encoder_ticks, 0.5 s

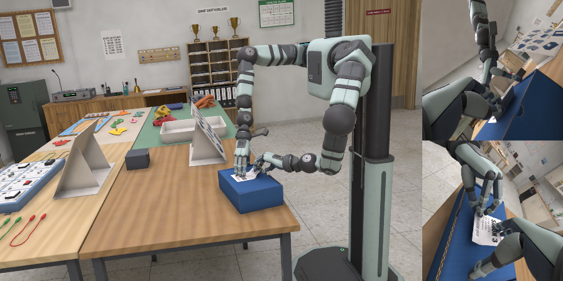R joints 100 -6 33 90 1 8 -60, 444 79 870, -1 -3 -100, 40 92 -4, 81, tips 13 -11 103, 18 89 104, 4 90 105, -11 90 102. L joints 51 49 44 106 -73 6 -129, 399 130 882, 59 -43 -68, -56 39 -73, 4, tips 12 -29 105, 18 -44 106, 3 -48 105, -10 -47 102. Torso joints 833. Base. Camera 628 1325 1355, -5 -96 -27, -99 7 -10
3188,1983,2419,3077,2064,2141,1365,81,13,-11,103,18,89,104,4,90,105,-11,90,102,2627,2609,2546,3257,1219,2117,578,4,12,-29,105,18,-44,106,3,-48,105,-10,-47,102,833,0,0,2048

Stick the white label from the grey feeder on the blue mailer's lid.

3187,1979,2419,3072,2072,2133,1370,80,13,-11,103,18,89,105,2,92,105,-11,90,102,2571,2712,2574,3337,1233,2035,519,49,14,-3,102,18,-67,105,3,-70,105,-10,-67,103,833,0,0,2048
